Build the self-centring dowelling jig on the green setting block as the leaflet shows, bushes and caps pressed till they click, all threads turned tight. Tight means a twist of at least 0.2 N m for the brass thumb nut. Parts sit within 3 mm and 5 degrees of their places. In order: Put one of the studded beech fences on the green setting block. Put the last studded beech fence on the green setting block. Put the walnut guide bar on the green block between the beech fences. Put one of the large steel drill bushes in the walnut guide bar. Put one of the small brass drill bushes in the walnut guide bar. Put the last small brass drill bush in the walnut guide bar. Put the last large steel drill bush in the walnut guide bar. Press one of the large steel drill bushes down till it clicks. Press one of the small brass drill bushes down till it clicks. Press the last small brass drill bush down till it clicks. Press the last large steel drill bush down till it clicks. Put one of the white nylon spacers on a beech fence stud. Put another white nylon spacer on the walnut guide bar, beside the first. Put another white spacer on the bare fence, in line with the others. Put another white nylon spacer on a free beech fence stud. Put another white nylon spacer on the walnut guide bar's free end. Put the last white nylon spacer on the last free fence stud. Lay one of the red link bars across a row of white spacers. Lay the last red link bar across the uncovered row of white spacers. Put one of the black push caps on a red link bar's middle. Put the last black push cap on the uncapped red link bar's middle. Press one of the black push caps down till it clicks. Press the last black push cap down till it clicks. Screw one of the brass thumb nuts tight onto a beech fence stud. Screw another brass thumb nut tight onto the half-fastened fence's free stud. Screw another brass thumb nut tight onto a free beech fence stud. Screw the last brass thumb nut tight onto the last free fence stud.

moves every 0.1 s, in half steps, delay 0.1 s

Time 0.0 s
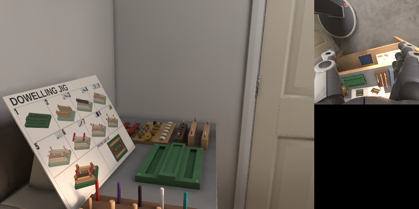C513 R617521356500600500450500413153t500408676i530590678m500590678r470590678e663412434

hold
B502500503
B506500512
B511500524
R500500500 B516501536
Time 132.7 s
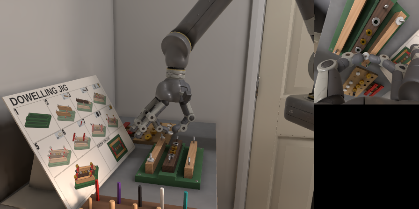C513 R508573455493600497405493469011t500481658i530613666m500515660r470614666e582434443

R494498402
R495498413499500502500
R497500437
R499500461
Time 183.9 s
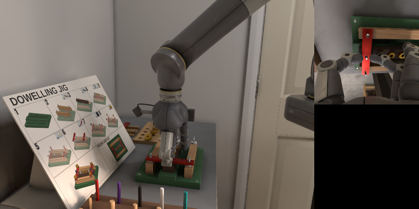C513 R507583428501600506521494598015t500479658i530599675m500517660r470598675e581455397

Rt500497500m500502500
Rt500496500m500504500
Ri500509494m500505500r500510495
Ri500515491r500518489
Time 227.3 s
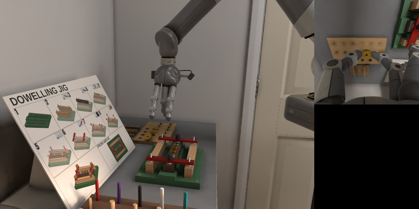C513 R509567508500600502483502401024t500475676i530611668m500522678r470611668e578439473

R547500409500410500500
R547500409500410500500
R547500409500414500500
R547500409500422500500
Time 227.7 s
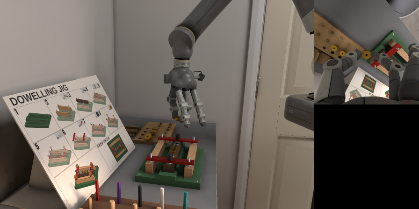C513 R519567487497600502551503414024t500475676i530611668m500522678r470610668e589431468

R543500414500434500500
R537500424498448499500
R528500444498468499500
R518500466498484499500
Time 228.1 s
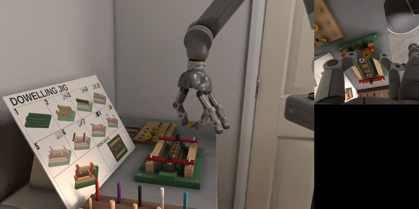C513 R528568470496600501584504446024t500475676i530611668m500522678r470610668e598427463

R509500486499492497500
hold
hold
R500506500
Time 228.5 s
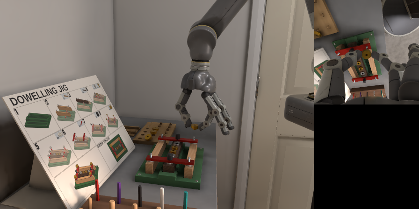C513 R530568467497600501587503451024t500475676i530611668m500522678r470610668e599426462

R501514498
R500524500
R500530500
R503528499
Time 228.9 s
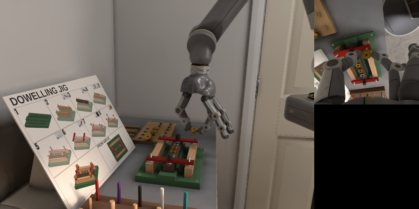C513 R530572467497600501587503451024t500475676i530611668m500522678r470610668e597427463

R500520500
R500516500
R500512500
R502506501
